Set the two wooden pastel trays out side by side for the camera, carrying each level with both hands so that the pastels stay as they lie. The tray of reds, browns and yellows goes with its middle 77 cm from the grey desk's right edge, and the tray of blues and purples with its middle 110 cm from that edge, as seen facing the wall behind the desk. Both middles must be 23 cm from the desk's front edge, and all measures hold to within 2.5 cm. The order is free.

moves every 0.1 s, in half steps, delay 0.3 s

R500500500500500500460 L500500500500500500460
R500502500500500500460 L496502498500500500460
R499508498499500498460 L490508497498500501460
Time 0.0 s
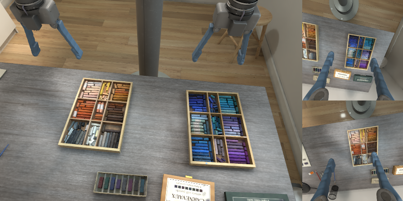C558 R428612364500600500600500493124e377565428 L553609357500600500600500493124e614560412

R498522497498500497500 L469522494497500502460
R495538494493500495460 L444540488495502507460
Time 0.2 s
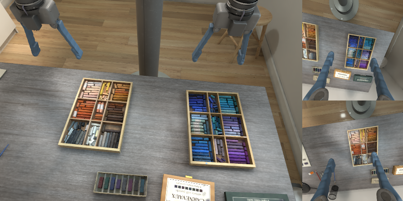C558 R428612364500600500600500493124e377565428 L553609357500600500600500493123e614560412

R494556492492500493460 L419560482493502508460
R491570489488500492460 L401574479490502510460
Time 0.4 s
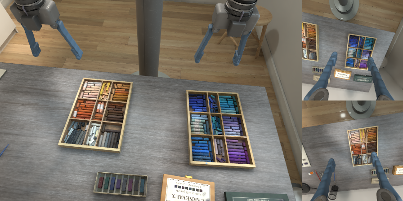C558 R427614364501600499600499493090e376566428 L550611357499600499600501493084e613560412

R490578488488500492460 L390582475489502512460
R490582488487500490466 L385586474490502513482
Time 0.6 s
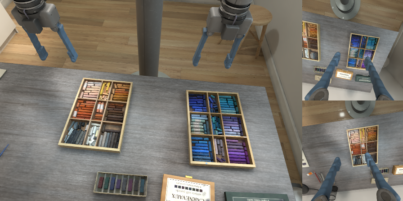C558 R427617363502600497600498493083e375570429 L546615355498600498600502492073e611563410

R492582486487500490500 L382588474490502513500
R490582488487500490500 L382588474488504514500e430578477
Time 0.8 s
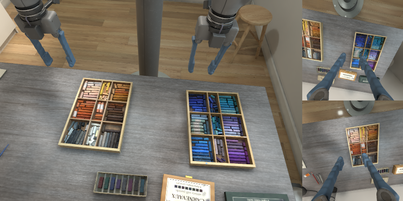C558 R426625362505600494600494493038e374575431 L535623353494600495599505491030e606568407

R490582488487498490500 L382588474488504514500
R490584488487498490500e490564536 L382588474487502513500
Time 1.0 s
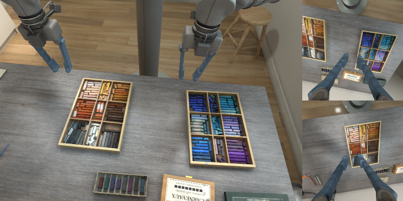C558 R425632361508599490599491493029e373580434 L526630351491599493599509491029e601573405

R489582486486500488500 L381588472487502513500
R490584488486500488500 L381588472487502513500
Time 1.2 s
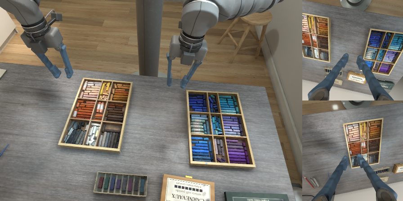C558 R425637360510599488599489493029e372584436 L519635349488599491599511489029e595579403

R490582488487500490500 L382588474488502514500
R492582486487500490500 L382586474488502514500
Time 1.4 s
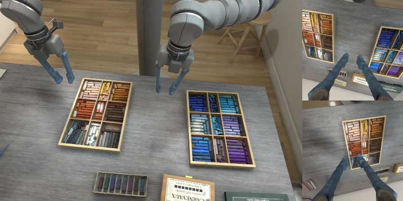C558 R424645359514598484599485494029e371589439 L507644347484598487598515488029e588585402

R490580488487500490500 L388584475487502513500
R491576489487500490500 L393578475487502513500
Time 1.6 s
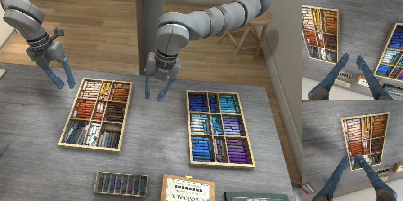C558 R423652358517597480598482495029e371594442 L498651345480597485598518487029e582590401

R493564491488500492500 L408568478489502512500
R494552492 L425556483492502509500
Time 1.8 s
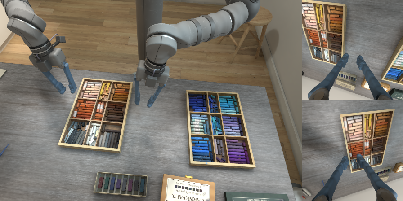C558 R422658357519595477598479496029e370597444 L489657343477596482597521486029e574595401

R495536494495500497500 L446538487492502506500
R498522497 L467524491
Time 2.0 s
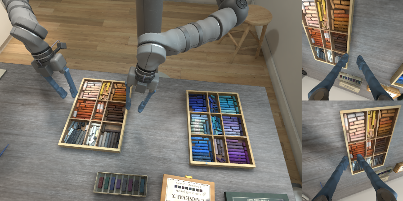C558 R422663356522594475597477496029e370600447 L481663341474594480596523485029e568599402

R498512497 L483512495
R500506500499500498500 L493506498
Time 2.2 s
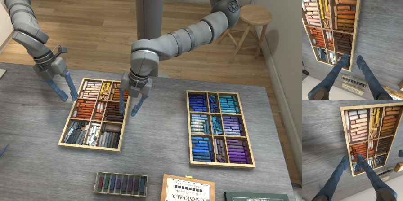C558 R421666355523594473597476497029e371602448 L477666340472594479596525484029e563601403

hold
R500500500
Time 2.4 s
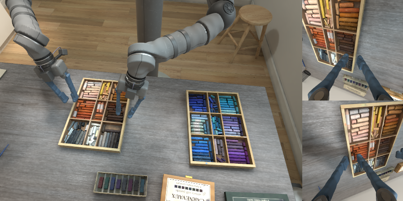C558 R421667355523594473597475497029e371603448 L476667340472593478595525483029e562601403

hold
hold
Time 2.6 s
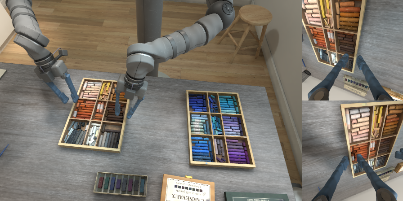C558 R421667355523593473597475497029e371603449 L475667340472593478595525483029e562602403

R500516500 L500516500
R500532500 L500532500
R501546502 L500546500
R502550499 L500550500
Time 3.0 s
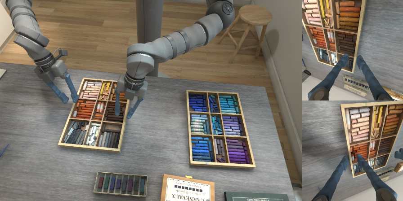C558 R421667355523593473597475497029e371603449 L475667340472593478595525483029e562602403

R503542500 L500542500
R500530500 L500530500
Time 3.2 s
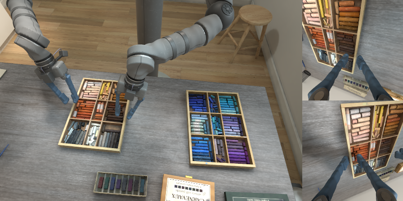C558 R421671355523593473597475497029e371604449 L476671340472593478595525484029e561603404

R500516500 L500516500
hold
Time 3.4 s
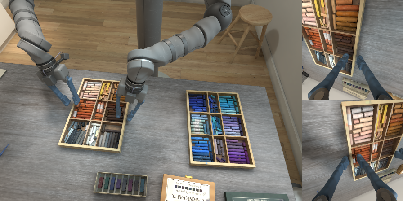C558 R422674355523593473597475497029e372606449 L475674340472593478595525484029e560605405

hold
hold
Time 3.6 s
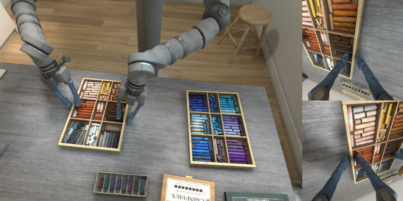C558 R422676355523593473597475497029e373607449 L475676340472593478595525483029e560606405

hold
R500500500500500500471 L500500500500500500471
